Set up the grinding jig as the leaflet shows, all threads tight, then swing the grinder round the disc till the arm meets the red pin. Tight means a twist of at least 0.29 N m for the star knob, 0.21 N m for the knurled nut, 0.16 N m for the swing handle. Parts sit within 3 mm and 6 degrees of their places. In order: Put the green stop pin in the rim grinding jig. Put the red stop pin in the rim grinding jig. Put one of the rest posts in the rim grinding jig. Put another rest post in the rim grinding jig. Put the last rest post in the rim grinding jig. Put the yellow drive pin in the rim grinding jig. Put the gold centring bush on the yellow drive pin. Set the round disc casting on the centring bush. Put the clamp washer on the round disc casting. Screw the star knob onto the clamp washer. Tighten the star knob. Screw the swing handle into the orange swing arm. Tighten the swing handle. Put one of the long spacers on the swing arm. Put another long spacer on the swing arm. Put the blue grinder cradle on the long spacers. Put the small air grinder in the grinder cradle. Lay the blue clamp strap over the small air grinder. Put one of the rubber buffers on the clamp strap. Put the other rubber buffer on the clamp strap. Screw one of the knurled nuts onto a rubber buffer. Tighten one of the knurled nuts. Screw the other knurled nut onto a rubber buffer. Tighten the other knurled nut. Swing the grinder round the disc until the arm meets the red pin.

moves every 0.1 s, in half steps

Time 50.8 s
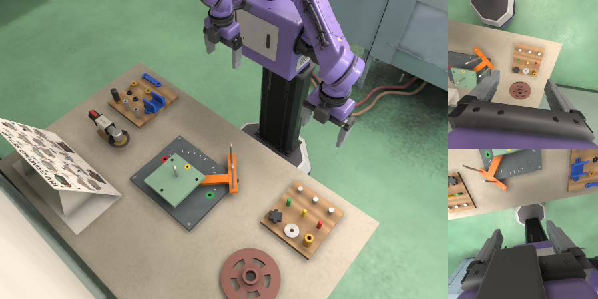C555 R492690467500600500425500567094e455640542 L556691394500600500575500433094e545635478

hold
L500502500
L500510504504500500500
L501526508512500499500e511498485
L502546516522500498500e521496472
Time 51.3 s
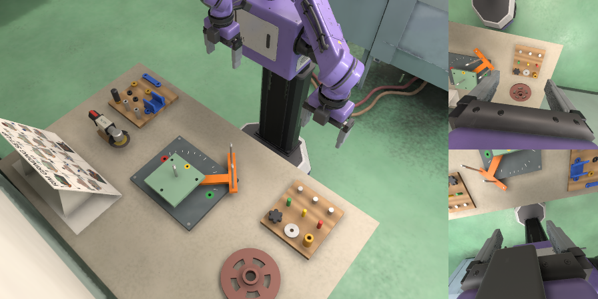C555 R492690467500600500426500567094e455640542 L556692395500600502575501433094e545635477

L502566522532500495500e532494461
L503580532539500492500e541496450
L502590540547504491500e550500439
L497594551551508489500e559504430
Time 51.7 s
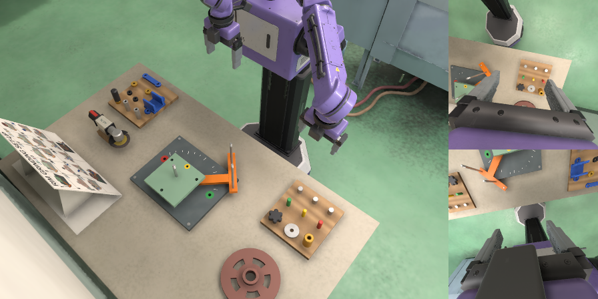C555 R492691467500600500426500567094e454640542 L556707401505596527574515435094e551635469

L494594559553512489500e569508423
L490590563551518487500e576514418
L488582563549522487500e586524415
L484572560543528488500e592534415
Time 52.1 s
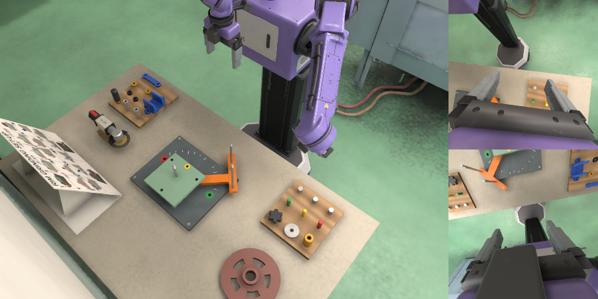C555 R492691467500600500425500567094e454640542 L555722411516583553569529434094e563637456

L481560552533532491500e598546416
L478546540522536494500e603554422
L476534524508534497500e607564427
L477522508494530503500e608574433
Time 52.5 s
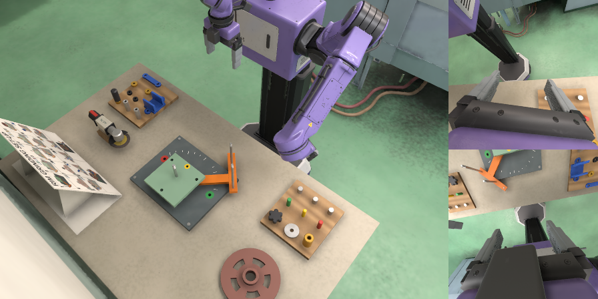C555 R492690467500600500426500567094e454640542 L551730417531575558556535425094e580645442

L477514488482524506500e607582443
L479504472471516511500e604590452
L482496456463506514500e599596462
L486486443458494518500e594598473
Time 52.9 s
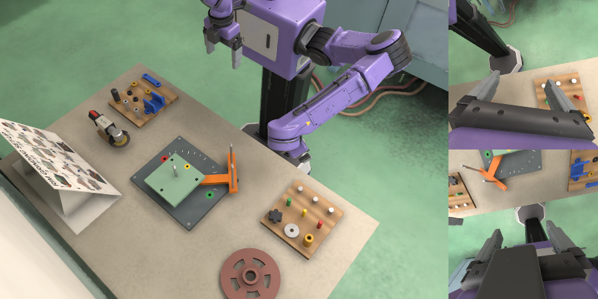C555 R492691467500600500426500567094e454640542 L547730412531585542547524415094e597660433

L494478436454484521500e587598484
L501472432454476523500e578594492
L509470431456472522500e568588499
L517470432458468522500e557584503
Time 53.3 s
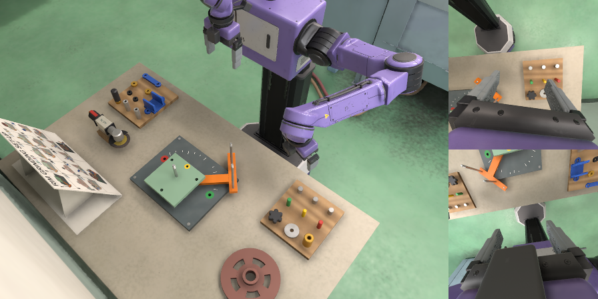C555 R492691467500600500426500567094e455641542 L548726401515597520556509418094e611676431

L524470437464466520500e549574507
L527472445470466517500e541564510
L528476455475470514500e531554509
L525482465481476510500e523544508
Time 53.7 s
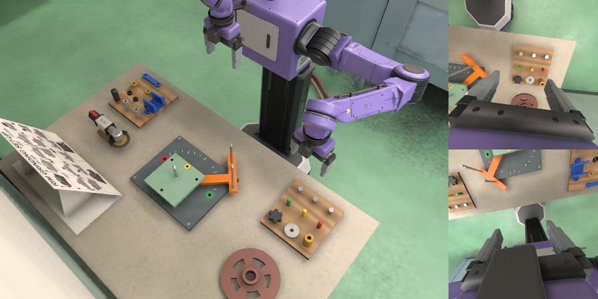C555 R492690467500600500426500567094e454640542 L552722392503600506569502428094e619687432

L518488478487484507500
hold
L504496496
hold
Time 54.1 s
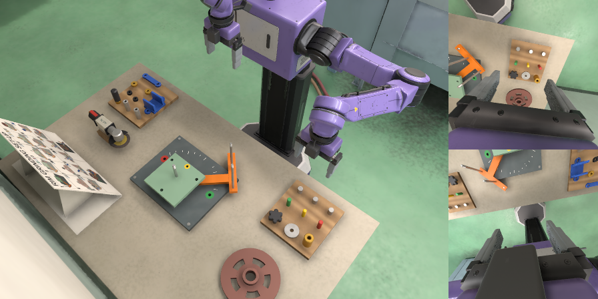C555 R492691467500600500426500567094e455640542 L554720389500600500574500433094e621691433

hold
hold
B501500500
L498500500500498500500 B510500500
L498500500 B521500500
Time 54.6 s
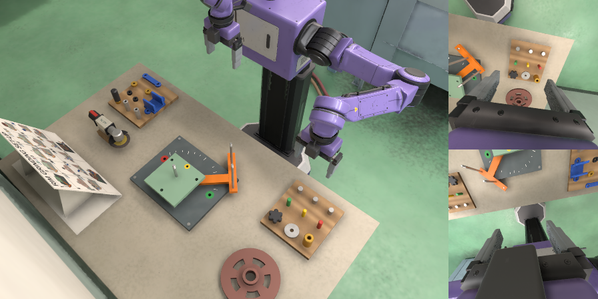C555 R492690466500600500426500567094e454640541 L554720389500600500574500433094e620691432

B527500500
B520500499
hold
hold
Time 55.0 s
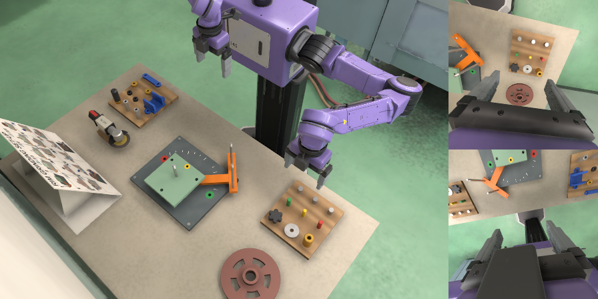C555 R485691458501600500426500567094e449640535 L546721381500600501575500433094e614691426

hold
hold
hold
hold
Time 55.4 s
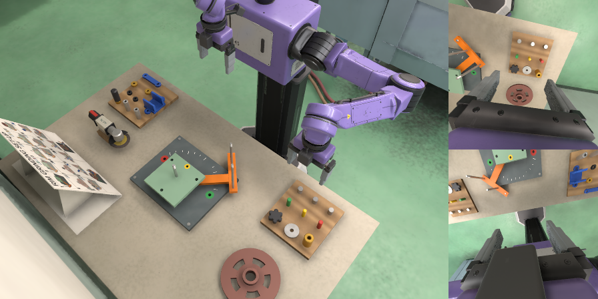C555 R487690461500600499426500567094e449640535 L548720383500600500575500433094e615691427

hold
hold
hold
hold
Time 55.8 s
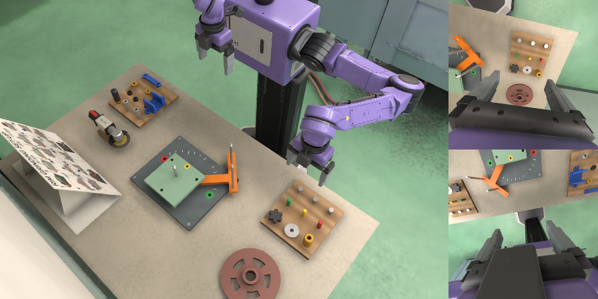C555 R487690461500600500426500567094e449640535 L548720383500600500575500433094e615691426

hold
hold
R477502514500510500500 L496520504500500500460
R451506533500520500500 L493544509500500500460
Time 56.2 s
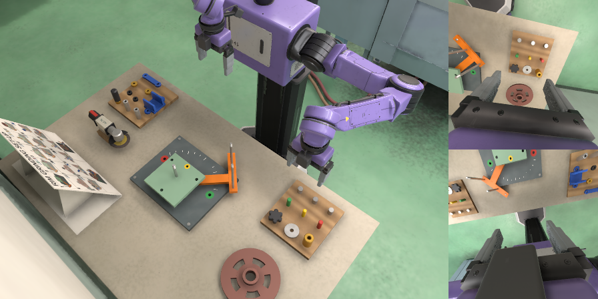C555 R486691460500600500426500567094e448640536 L548720383500600500575500433089e615691426

R415522555500536500500 L489580511500500500460
R388540567500544500500 L483606514500500500474
R371556577500552500500e427518598 L481628514
R367564581502554500500e430524603 L481636516
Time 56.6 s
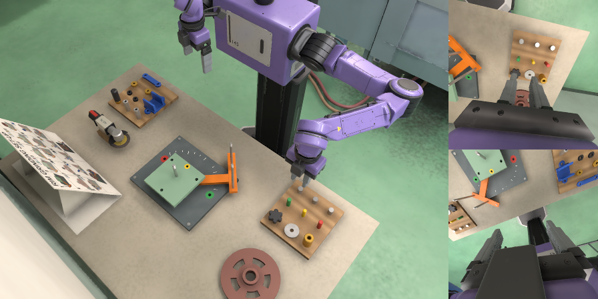C555 R469696470500600499444501583094e437642548 L545736385500600500575500433028e616697427

R367568583502556500500e438530605 L485636513
R367570583502556500500 L487626513498498500500
R365572581500556502500 L489604511
R365574581502554502500 L491578509
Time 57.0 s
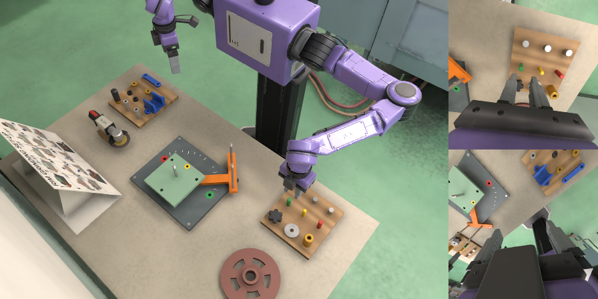C555 R447708484501600499473501596094e427648566 L543758387501600500575500434028e616699427

R365574581502554502500 L494550505
R367574583502554500500e461570590 L496530502
R367574581500556502500e462582588
R367576581500556502500e466590584 L500504500
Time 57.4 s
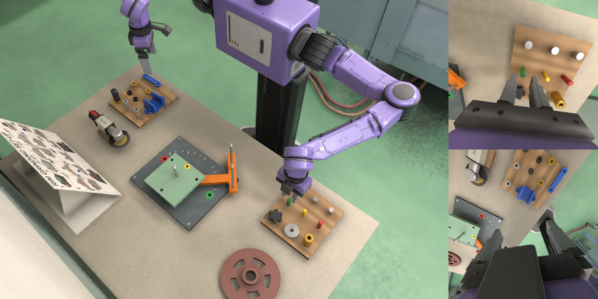C555 R427719496501600499501501600094e420660582 L542765388500600500575500434028e616699427

R367576581502554502500e471598577 L500500500
R373574579502552502500e480594566
R390564567502544502500
R413550553502536502500 L500500500
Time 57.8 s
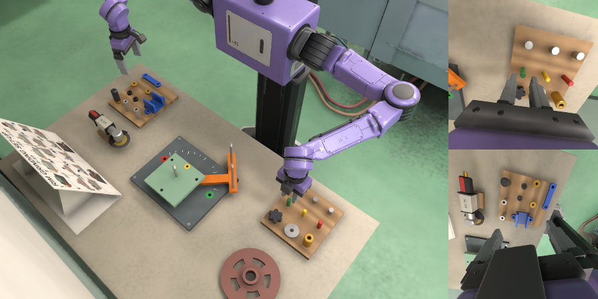C555 R406731510501600499531501595094e416676594 L542765388500600500575500434028e616699427

R441532536502524502500e496542522
R464520522502514502500e495532513
hold
hold
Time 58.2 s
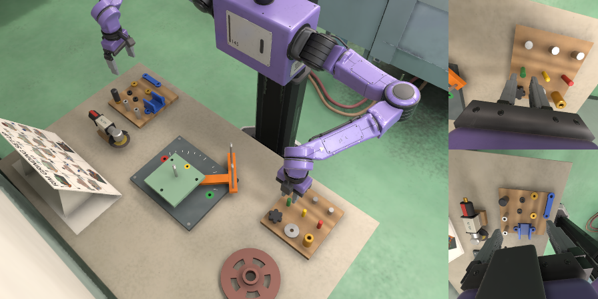C555 R396737516501600500545500590094e415682598 L542765388500600500575500434028e616699427

R496500500500502502500
hold
hold
L500518502
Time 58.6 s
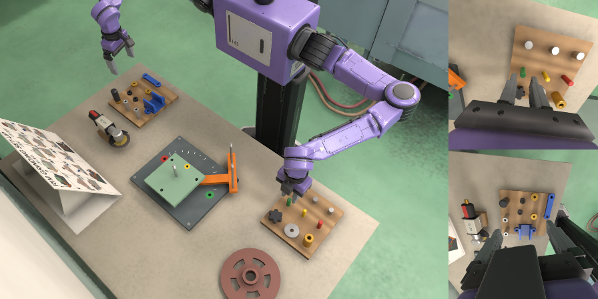C555 R395738516500600500545500589094e415682598 L542765388500600500575500434028e616699427

L500538502
L500556502
L500556500
L500538500500502500500
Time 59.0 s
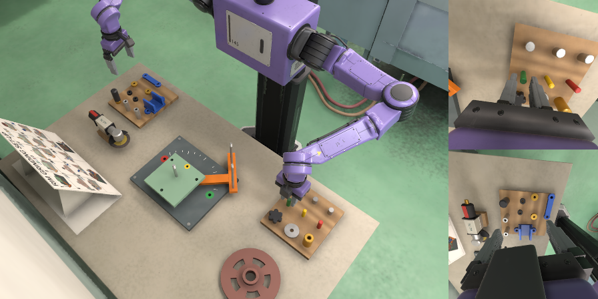C555 R395737516500600500545500589094e415682598 L542772388500600500575500434028e615698426

hold
hold
hold
L500500500500500500472
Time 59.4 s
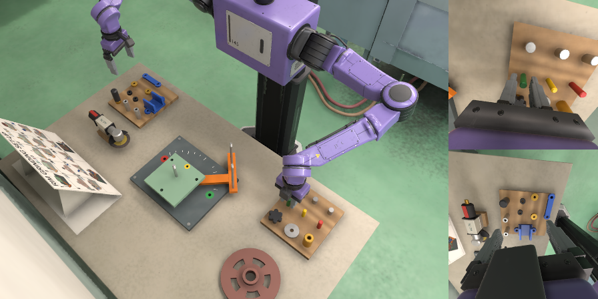C555 R395737516500600500545500589094e415682598 L542775388500600500575500434028e614698425

hold
hold
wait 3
L500498500
L500488500
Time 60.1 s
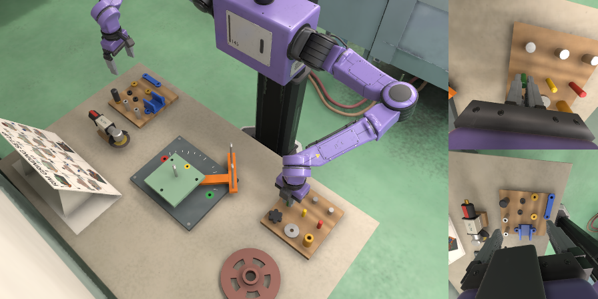C555 R395737516500600500545500589094e415682598 L542775388500600500575500434013e614698425

L498474500
L492456501
L482444504
L459424508
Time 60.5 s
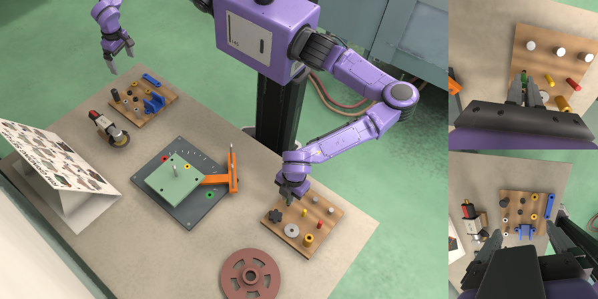C555 R395737516500600500545500589094e415682598 L541769388500600500575500434013e615698426

L435406510
R500500500 L409390515
L393384516e421408470
L379386520
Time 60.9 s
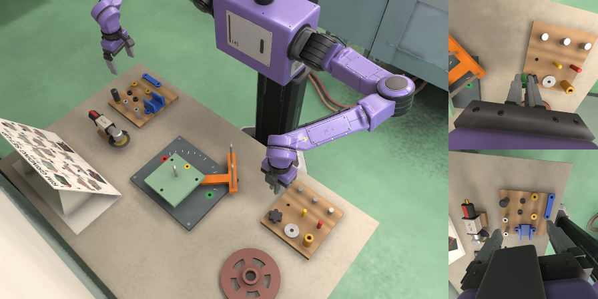C555 R395737516500600500545500589094e415682597 L528752390501600500575499434013e605685421

L372392523
L364406523
L356420524e371426493
L348454525e361450495
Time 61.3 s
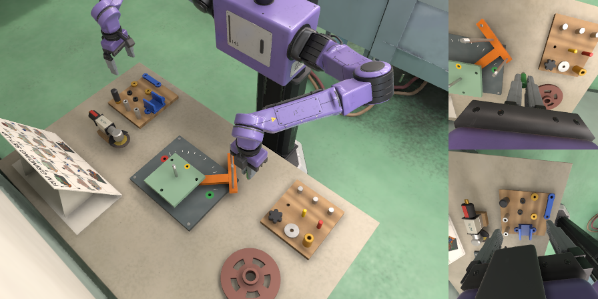C555 R396737516500600500545500589094e415682597 L506736394501600500575499434013e585670418

L346494527e359476496
L364552523e371506493
L391598517e390532489
L427636509e418552484
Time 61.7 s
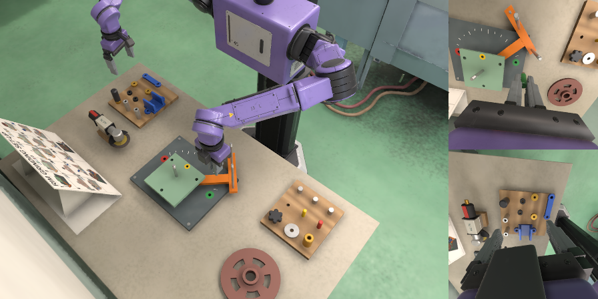C555 R395738516500600500545500589094e415682598 L482740398502600500575499434013e562668417

L456648504e442562482
L478634502
L492608501
L498574498
